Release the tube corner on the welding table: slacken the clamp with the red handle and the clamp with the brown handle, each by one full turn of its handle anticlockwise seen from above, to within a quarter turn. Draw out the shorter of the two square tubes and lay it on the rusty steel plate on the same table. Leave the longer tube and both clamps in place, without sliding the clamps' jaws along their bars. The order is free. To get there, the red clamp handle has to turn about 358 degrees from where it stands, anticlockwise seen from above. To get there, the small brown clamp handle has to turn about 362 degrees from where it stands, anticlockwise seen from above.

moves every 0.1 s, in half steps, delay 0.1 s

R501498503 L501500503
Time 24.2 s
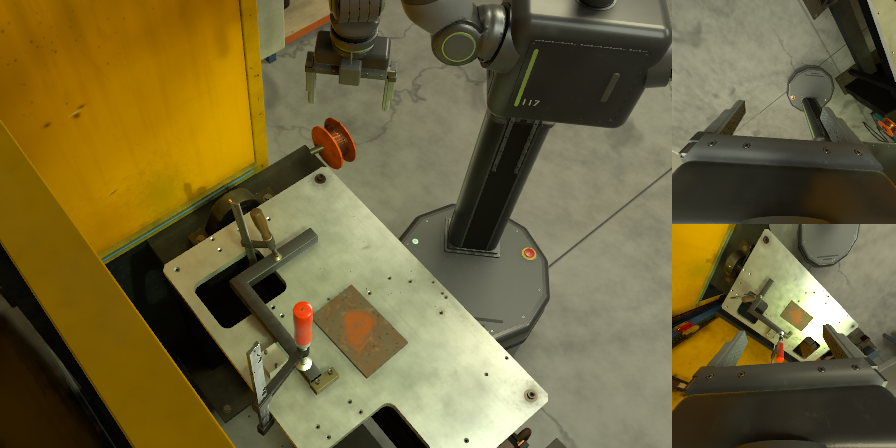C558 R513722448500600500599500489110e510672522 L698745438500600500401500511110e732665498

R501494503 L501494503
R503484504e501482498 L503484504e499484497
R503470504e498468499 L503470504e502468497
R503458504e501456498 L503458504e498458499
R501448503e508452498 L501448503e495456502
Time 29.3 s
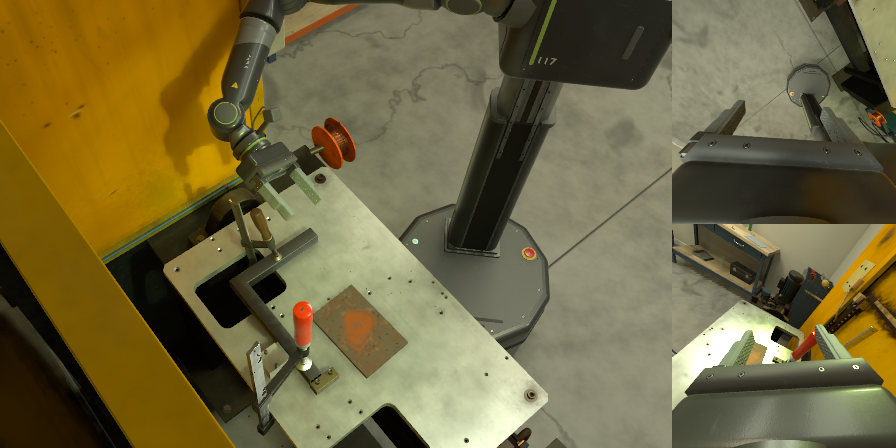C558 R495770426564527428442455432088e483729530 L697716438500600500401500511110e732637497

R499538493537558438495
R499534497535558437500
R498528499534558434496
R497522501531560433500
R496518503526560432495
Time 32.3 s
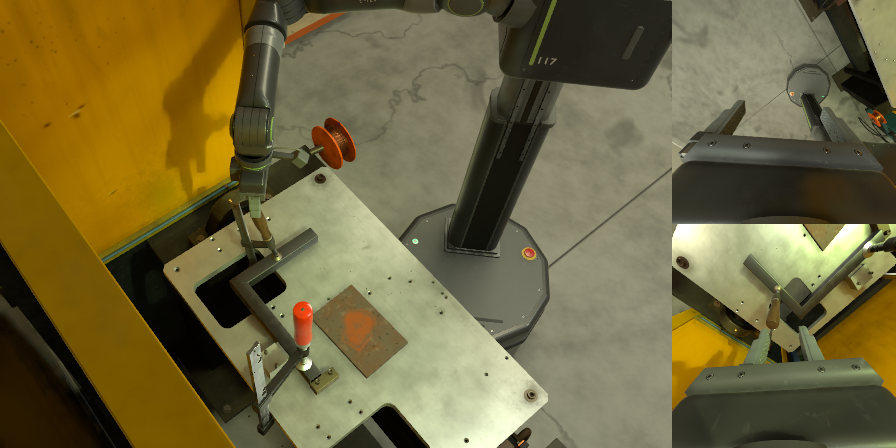C558 R470797448502600492487492401042e482730523 L697716437500600500401500511110e732636497

R491508520506554473500
R494506515503536483500
R497502510502522492500
R502500505502510497500
R503498504
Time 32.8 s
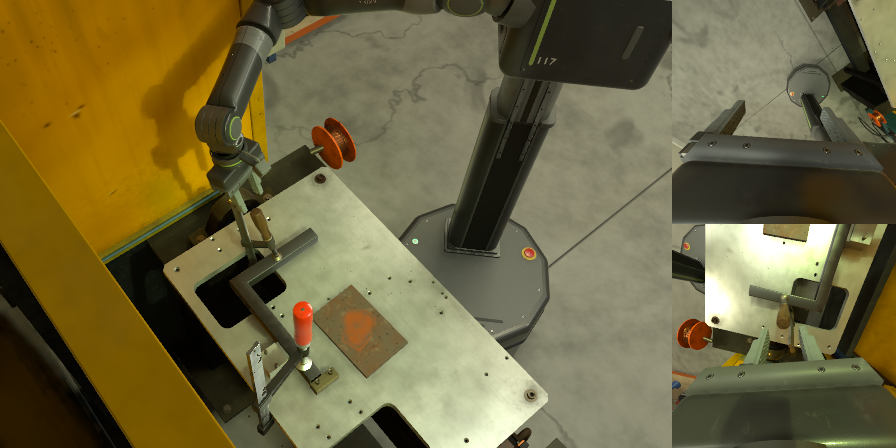C558 R467800452520598492443505418042e482731523 L697716438500600500401500511110e732637497

hold
hold
hold
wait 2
R505496503
hold
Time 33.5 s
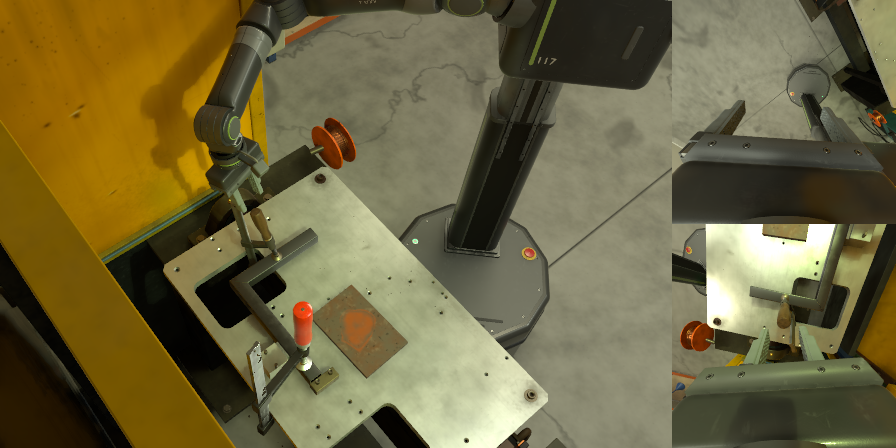C558 R467800452521598493442506418042e482731523 L697716437500600500401500511110e732636497

hold
R503498504498502499500
R504508505496510495500
R504520505493520492500
R507528504494524490500
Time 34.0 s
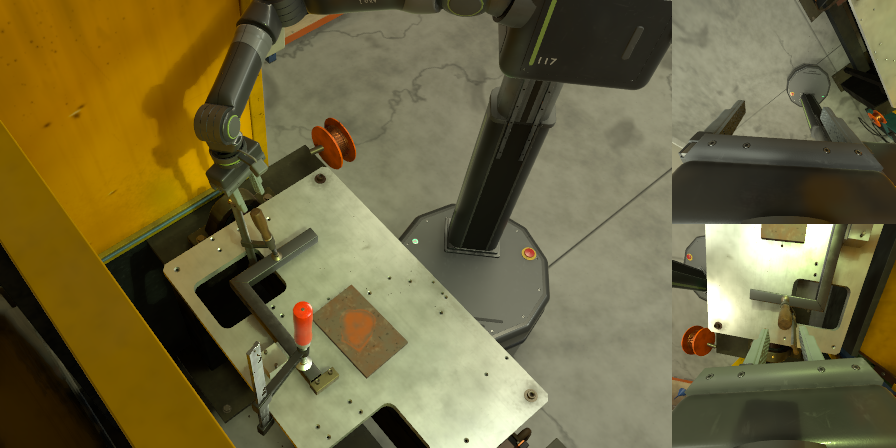C558 R468802452523597489438506422042e483731524 L697716437500600500401500511110e732636497

R505532503498524492500
R506534501501522494500
R508532498505520496500
R511528497505518498500
R512526495504516497500
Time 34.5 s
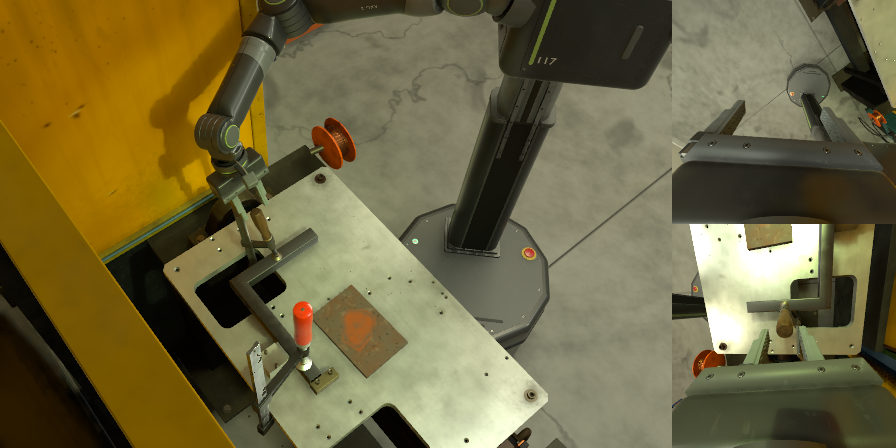C558 R469811452527595485423511437042e485739524 L697716438500600500401500511110e732636497

R512520495503512499500
R510514499503510499500
R507506499
hold
hold
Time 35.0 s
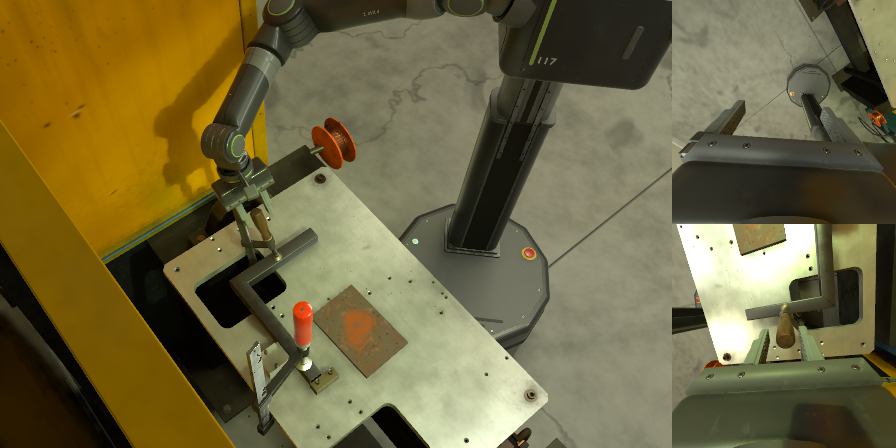C558 R471816451526595485418514444042e487744523 L697716438500600500401500511110e732636497

R501496503500500500460
R501496503500500500460
R503498502500500500460
hold
R505498503500500500472
hold
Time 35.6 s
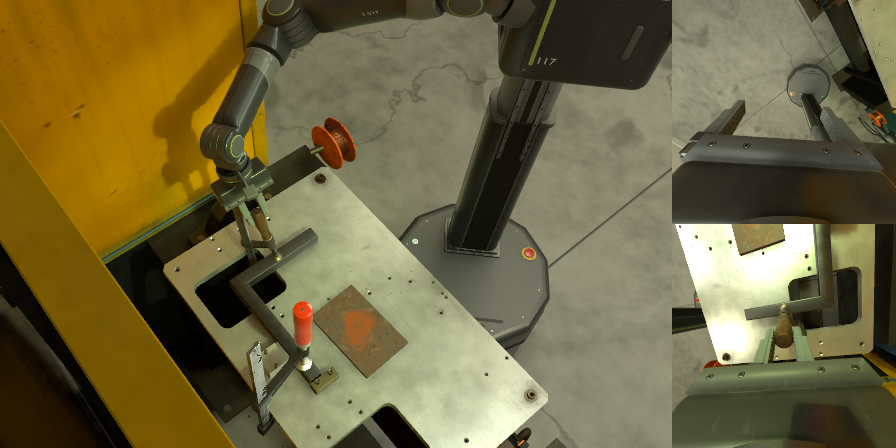C558 R470816451526595485418514444025e487744523 L697716437500600500401500511110e732636497

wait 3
R505498503
hold
hold
R505498503489456508500
R505498503476412514500
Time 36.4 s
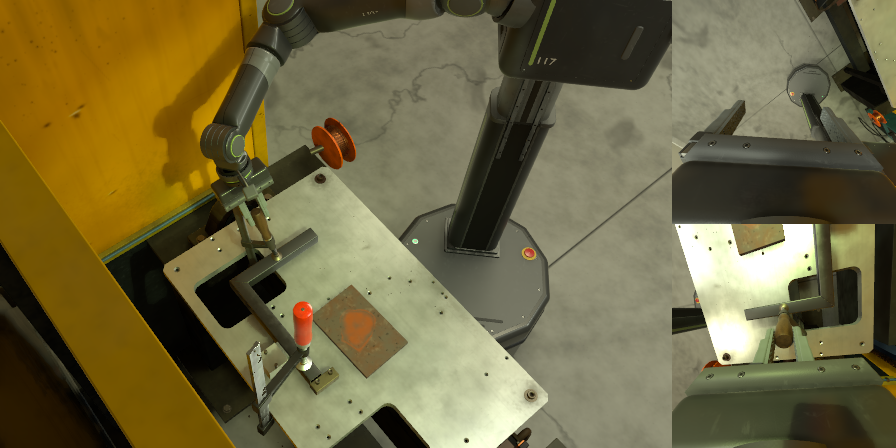C558 R470816451526595485420512441025e487744523 L697716437500600500401500511110e732637497

R505498503472396517500
R505498503472396517500
R505498503472396517500
R505498503475404516510
R504498505485440510505
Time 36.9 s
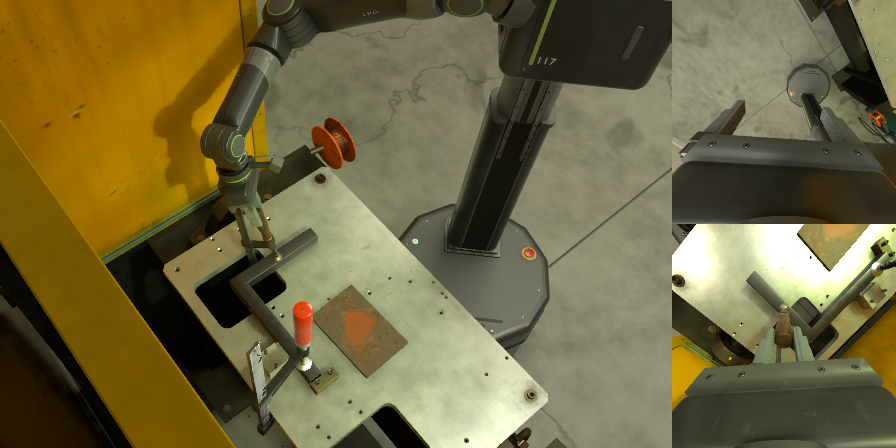C558 R471816451526595484504483402025e487744523 L697716437500600500401500511110e732637497

hold
R504498505500496500500
hold
R503498502
hold
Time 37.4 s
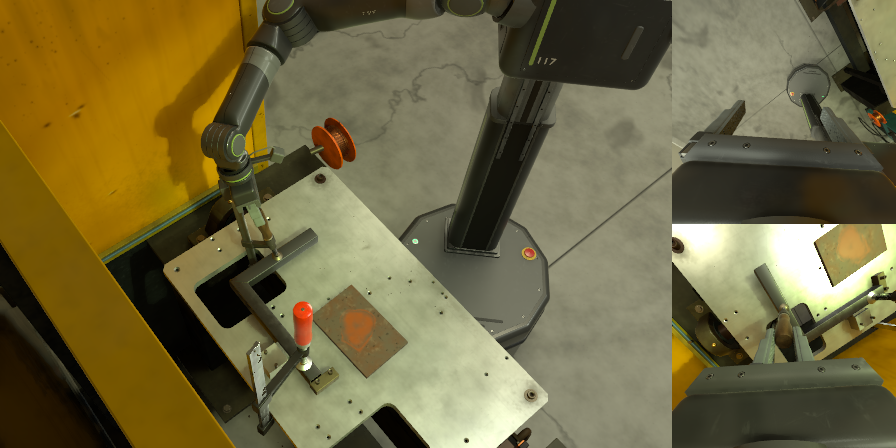C558 R471816451526595484522478405029e487744524 L697716437500600500401500511110e732636497

hold
R502498501503508499500
R502498501511544492500
R503498504522582485500
R503498504528600483500
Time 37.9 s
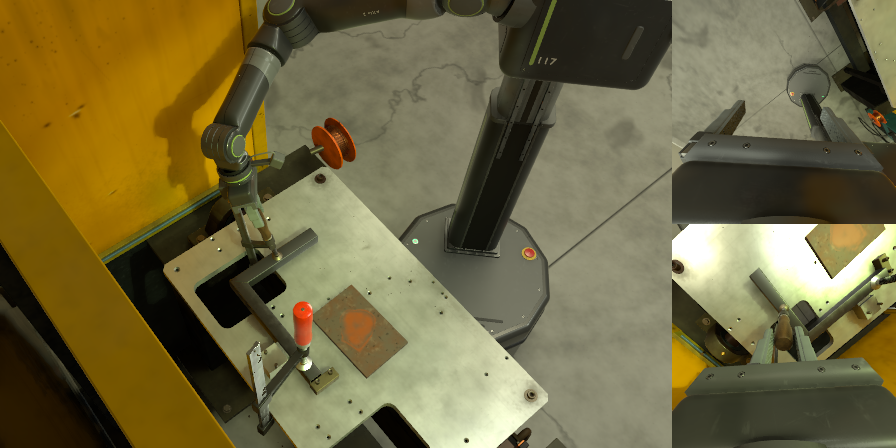C558 R471816451526595485497485401030e487744523 L697716437500600500401500511110e732636497

R502496501528602483500
R502496501528604483500
R503498502528604483500
R503498502528602483500
R503498502528602483500
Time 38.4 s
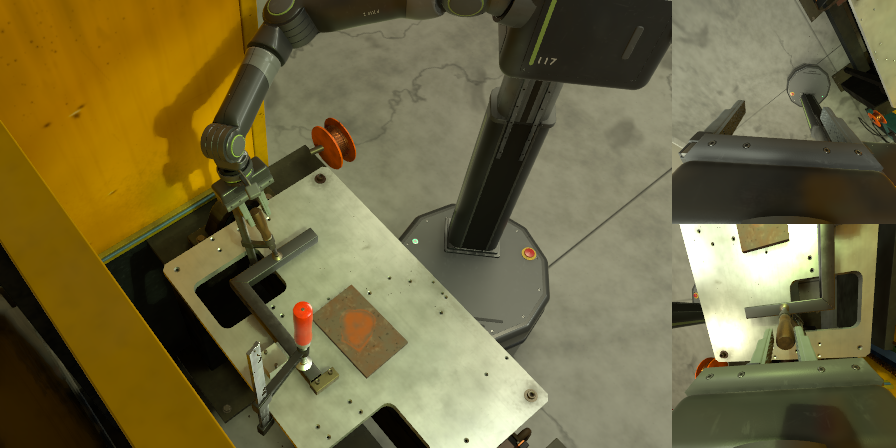C558 R471816451526595485416515449030e487744523 L697716437500600500401500511110e732636497

R503498504528604483500
R503498504525596484500
R502498501515558490500
R502498501506520497500
hold
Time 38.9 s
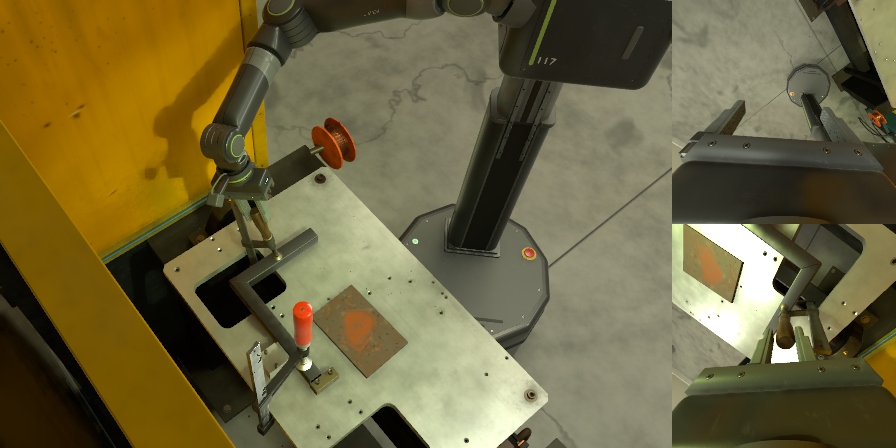C558 R471816451527595485408530524030e487744523 L697716438500600500401500511110e732636497

R503498502499500502470
hold
hold
hold
R503496502497492501500
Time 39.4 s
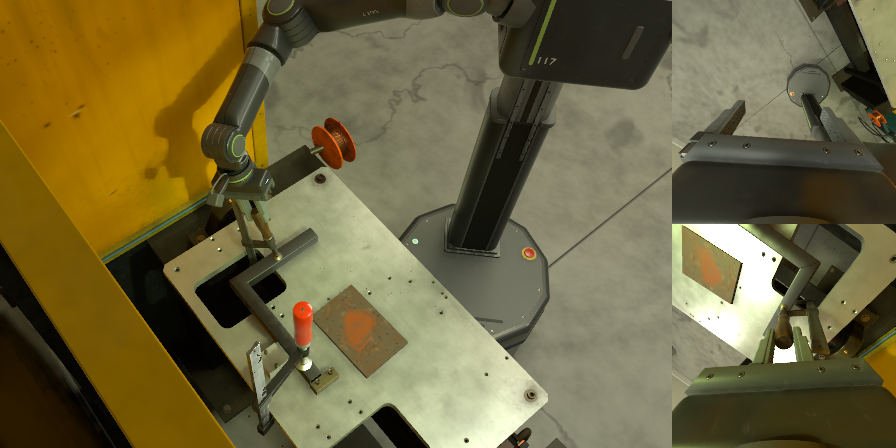C558 R471816451526595485408529525025e487744523 L697716438500600500401500511110e732636497

R503496502489456508500
R502496501479416513500
R501496503472400517500
R503496504471398518500
R503496502471398518500
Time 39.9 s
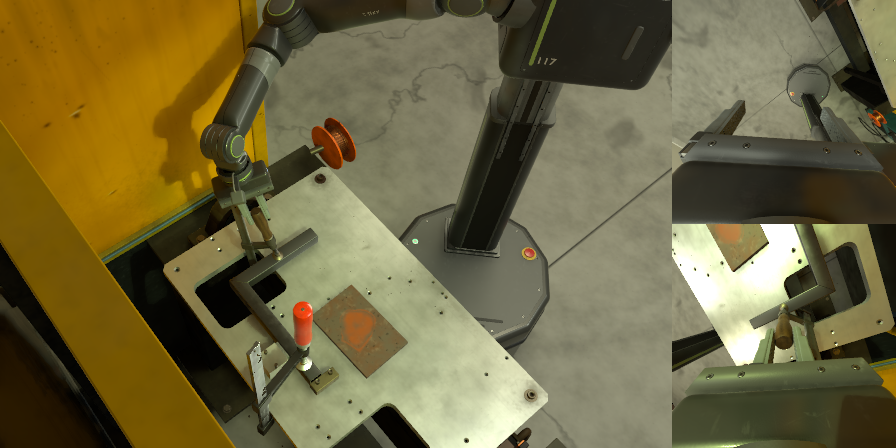C558 R471816451527595485410519460025e487744523 L697716437500600500401500511110e732637497

R502496501471398518500
R501496503471396518500
R502496501471396518500
R502496501473396519500
R503496502473398519500
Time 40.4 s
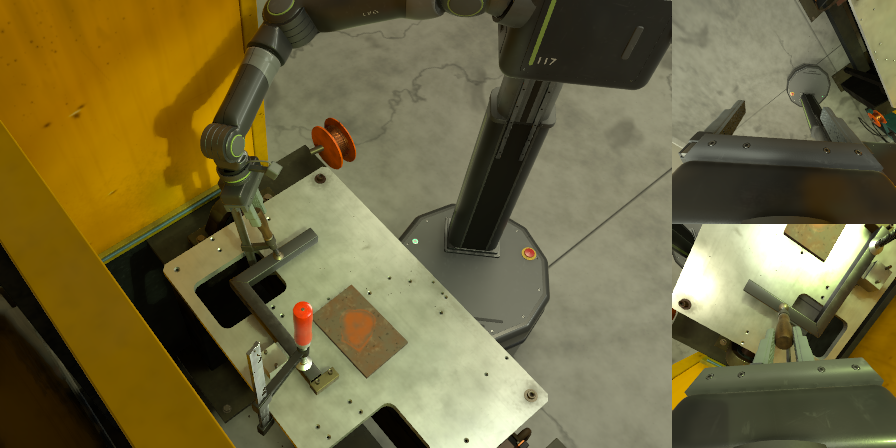C558 R471816451527595485485488402025e487744523 L697716437500600500401500511110e732636497

R503496504472398517500
R503496504472396517500
R503496504473396519500
R503498504473398519500
R501498503473396519500
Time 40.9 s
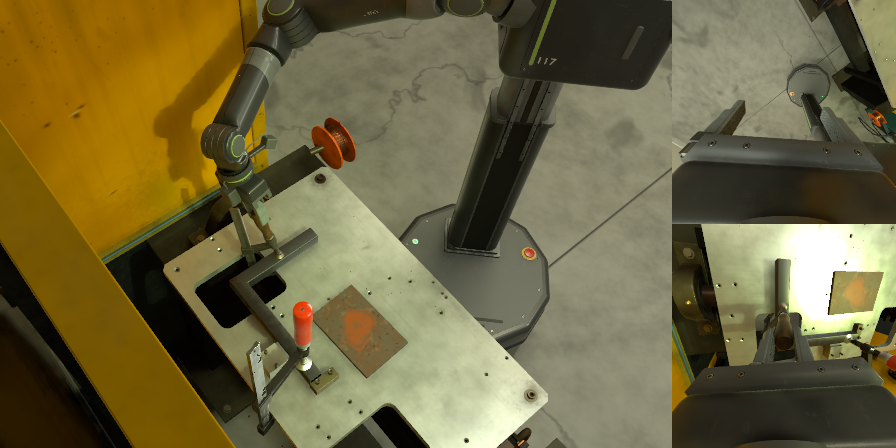C558 R471816451527595484575469441025e487744523 L697716437500600500401500511110e732637497

R501498503473396519500
R501498503473398519500
R501498503473398519500
R501498503473396519500
R501498503470398520500
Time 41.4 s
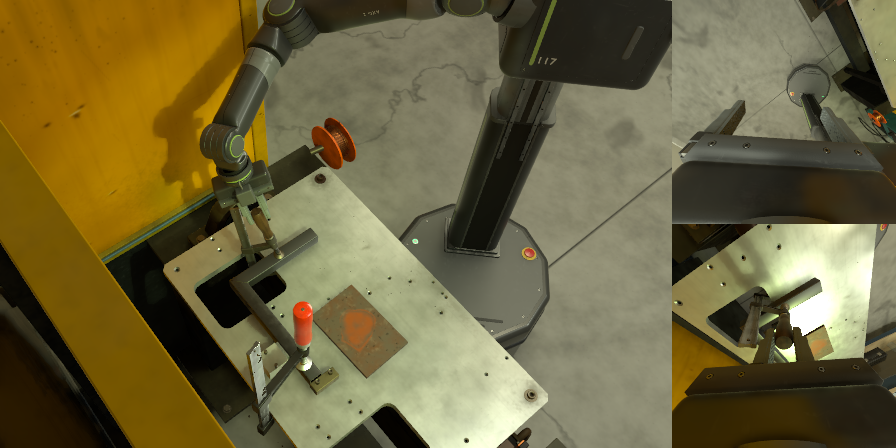C558 R471816451527595485590480539025e487744523 L697716438500600500401500511110e732636497

R502498501470398520500
R502498501470398520500
R502498501471396518500
R502498501471396518500
R503498502471398518500
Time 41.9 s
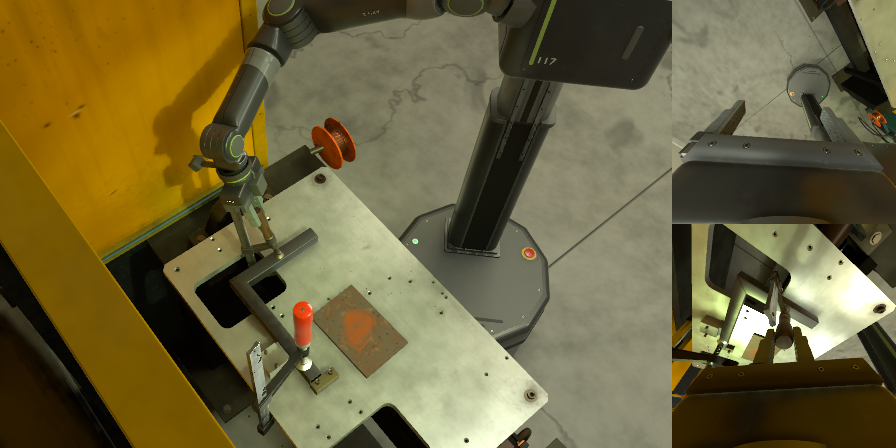C558 R471816451527595485516511598025e487744523 L697716438500600500401500511110e732636497

R503498502474406518500
R503498504484440512500
R503498504
hold
hold
